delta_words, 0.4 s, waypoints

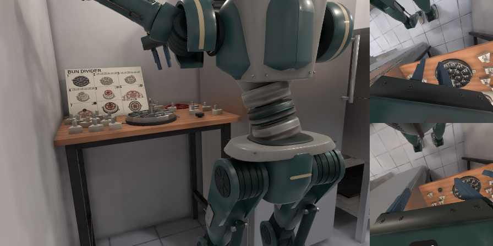R 160 -132 990, 0 100 0, -96 0 -27, 110. L -78 -9 982, 22 98 3, -95 21 22, 30. Base. Camera 1131, -1 22 98, 100 4 0

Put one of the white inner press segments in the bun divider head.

R right 0 L left 79 up 5 away 4 tipaway 1 ccw 28 tipleft 1
